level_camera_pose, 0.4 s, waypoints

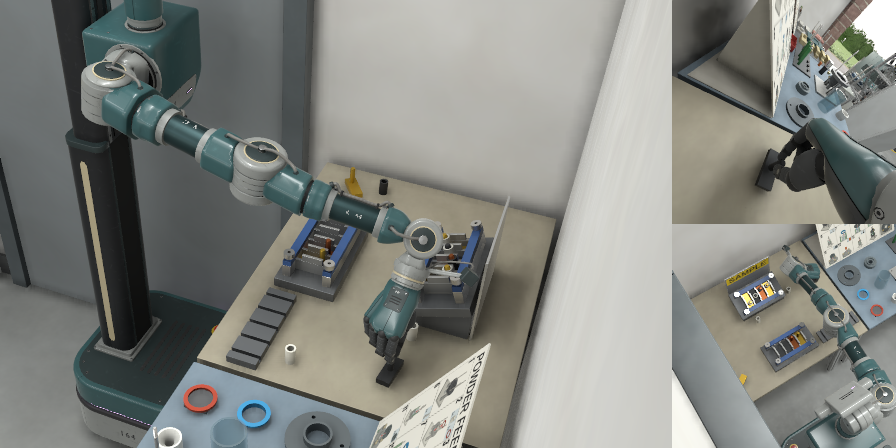R 161 1116 1021, 1 100 -1, -52 0 -85, 0, tips 15 36 124, 16 57 126, 7 44 68, -10 40 60, -21 40 55. Base. Camera 1170, 3 63 78, 100 -5 0
R540779505501600499448500415000t500500500i500500500m500500500r500500500l500500500 B500500500

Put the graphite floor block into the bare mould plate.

R540777505t502514495i502486495m500500495r500501496l500501497
